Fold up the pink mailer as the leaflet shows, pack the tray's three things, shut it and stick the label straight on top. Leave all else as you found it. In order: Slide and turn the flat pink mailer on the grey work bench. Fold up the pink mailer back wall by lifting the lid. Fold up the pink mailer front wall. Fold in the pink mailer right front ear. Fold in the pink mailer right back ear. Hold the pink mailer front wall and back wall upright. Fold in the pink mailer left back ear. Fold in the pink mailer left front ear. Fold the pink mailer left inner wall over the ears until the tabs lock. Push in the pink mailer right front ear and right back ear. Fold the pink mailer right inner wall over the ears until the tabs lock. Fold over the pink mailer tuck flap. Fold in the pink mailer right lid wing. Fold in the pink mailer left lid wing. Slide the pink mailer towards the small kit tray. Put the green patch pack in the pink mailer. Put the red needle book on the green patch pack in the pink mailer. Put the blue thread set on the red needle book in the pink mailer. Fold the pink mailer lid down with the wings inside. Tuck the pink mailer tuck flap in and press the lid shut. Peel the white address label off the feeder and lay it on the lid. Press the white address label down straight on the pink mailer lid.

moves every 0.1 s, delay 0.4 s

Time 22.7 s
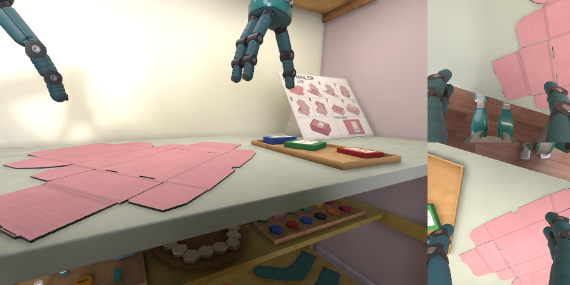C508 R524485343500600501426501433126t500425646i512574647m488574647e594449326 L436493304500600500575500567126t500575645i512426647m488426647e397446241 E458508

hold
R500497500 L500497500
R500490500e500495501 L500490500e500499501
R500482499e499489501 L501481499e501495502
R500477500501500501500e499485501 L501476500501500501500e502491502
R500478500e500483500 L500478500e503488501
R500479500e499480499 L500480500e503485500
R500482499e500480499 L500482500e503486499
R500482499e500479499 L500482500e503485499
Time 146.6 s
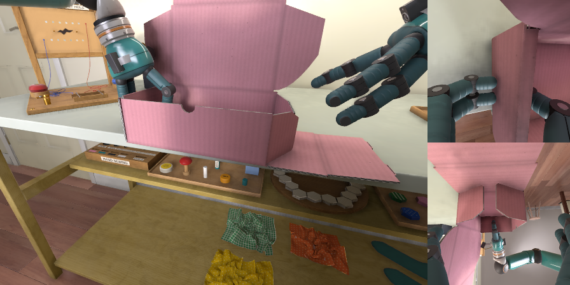C525 R538513319423559524470500405126t500415640i512586640m488586640e625488244 L471533348533594502589469467008t500515629i512490630m488490630e392479302 E517525

R454492518497501498500i500488500m500489500
R454495519497502498500t500503500i500489500m500489500
R455499521498502498500t500507500i500489500m500489500
R456503523498502499500t500510500i500490500m500490500
R457505523498502499500t500510500i500496500m500496500
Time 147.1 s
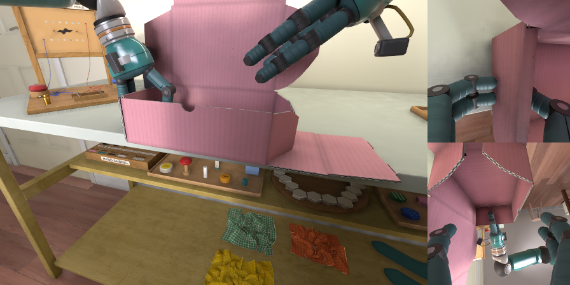C525 R517504326426563523468496406118t500430646i512565647m488564647e616482260 L471533348533594502589470467008t500515629i512490630m488490630e392479302 E517525

R459506522499502499500t500509500i500496500m500497500
R463507519499501499500t500508500
R468508515t500499500i500497500m500497500
R473509511500501500500t500511501i500487500m500488500
R476509509t500503499i500499500m500499500
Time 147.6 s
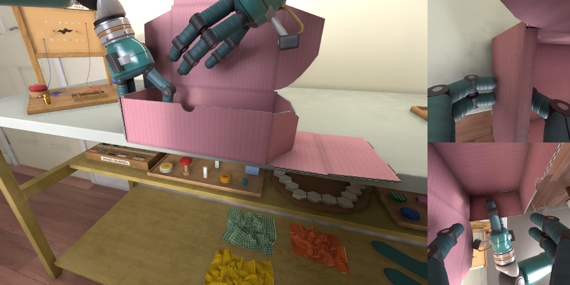C525 R490506339428566522464492407092t500442646i512552647m488552647e589480280 L471533348533594502589470467008t500515629i512490630m488490630e392479302 E517525

R477509508t500509500i500495500m500495500
R479508506t500499499i500506500m500505500
R488505503
R496502501
R500500500
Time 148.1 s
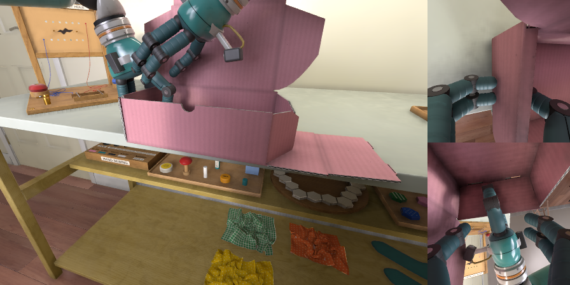C525 R476510345429567521463491407078t500450646i512545647m488545647e575480285 L471533348533594502589470467008t500515629i512490630m488490630e392479302 E517525

hold
hold
R501502500500501500500
R501505500499502500500 L500501500
R501507500
R500507500 L500501500
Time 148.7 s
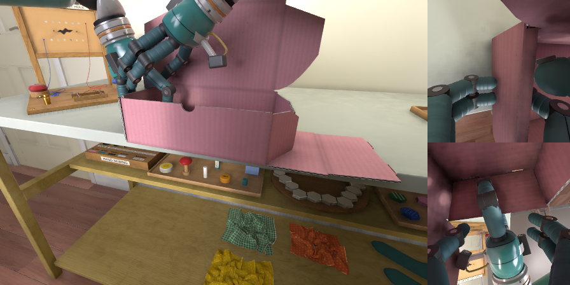C525 R471512346429567522463491407083t500449646i512550647m488549647e570481286 L471533348533594502589469467008t500515629i512490630m488490630e392479302 E517525

R500507500
R500509500 L500500500t500494498i500504499m500507497
R501512500
R501514500t500498500
R501514500i500499500
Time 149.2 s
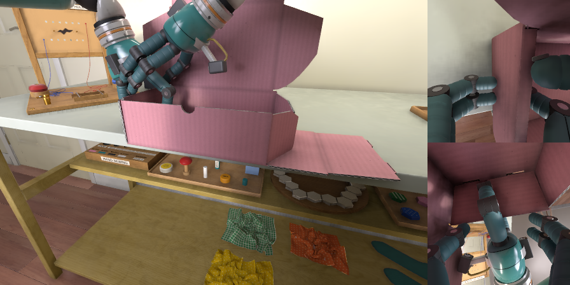C525 R471514346429567523462491408083t500450646i512550647m488549647e570482285 L471534348533594502589469467008t500515629i512490631m488490629e392479302 E517525

Rt500497500
Ri500498500
Rt500497500
R500512499t500497500
R500509499 Lt500495496i500503499m500506496
